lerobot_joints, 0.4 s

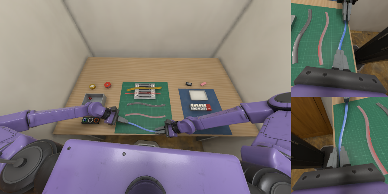R joints 97 47 28 132 107 -2 -56, 249 -61 18, -9 74 -67, 99 12 0, 10. L joints 80 83 57 132 104 38 -89, 284 153 53, -7 -73 -68, -100 10 0, 0. Torso joints 764. Base. Head 5 60. Camera 117 6 682, 50 4 -86, 9 -100 0
{"right_j1.pos": 97.3, "right_j2.pos": 47.2, "right_j3.pos": 28.4, "right_j4.pos": 131.6, "right_j5.pos": 106.7, "right_j6.pos": -1.6, "right_j7.pos": -56.2, "right_grip.pos": 11, "left_j1.pos": 80.5, "left_j2.pos": 83.3, "left_j3.pos": 57.0, "left_j4.pos": 131.9, "left_j5.pos": 103.8, "left_j6.pos": 38.5, "left_j7.pos": -88.8, "left_grip.pos": 0, "t1.pos": 764.4, "forward.pos": 0.0, "left.pos": 0.0, "turn_left.pos": 0.0, "pan.pos": 5.1, "tilt.pos": 59.8}

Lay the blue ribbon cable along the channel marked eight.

{"right_j1.pos": 98.4, "right_j2.pos": 45.5, "right_j3.pos": 27.3, "right_j4.pos": 131.6, "right_j5.pos": 107.9, "right_j6.pos": -3.0, "right_j7.pos": -55.5, "right_grip.pos": 2, "left_j1.pos": 80.5, "left_j2.pos": 83.3, "left_j3.pos": 57.0, "left_j4.pos": 131.8, "left_j5.pos": 103.8, "left_j6.pos": 38.5, "left_j7.pos": -88.8, "left_grip.pos": 4, "t1.pos": 764.3, "forward.pos": 0.0, "left.pos": 0.0, "turn_left.pos": 0.0, "pan.pos": 5.1, "tilt.pos": 59.8}
